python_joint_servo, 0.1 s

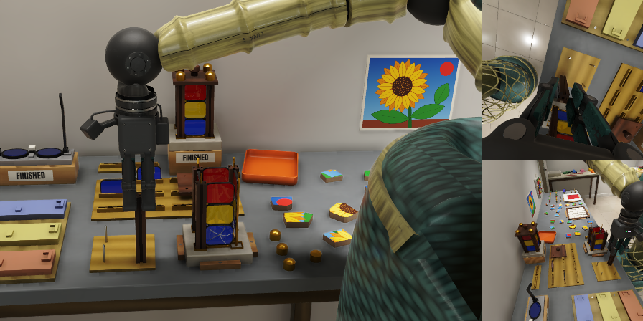R joints 119 -8 79 92 118 76 6, 520 360 931, 1 0 -100, 100 -3 1, 26. Torso joints 481. Base. Camera -481 383 1426, 90 -17 -40, -17 -98 3
arm.servo_j([2.072, -0.148, 1.382, 1.612, 2.060, 1.319, 0.111])
arm.gripper.move(0.026)
torso.move(0.481)
base.move(0.000, 0.000, 0.000)

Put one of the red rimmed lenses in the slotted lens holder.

arm.servo_j([2.103, -0.114, 1.418, 1.617, 2.090, 1.361, 0.096])
arm.gripper.move(0.016)
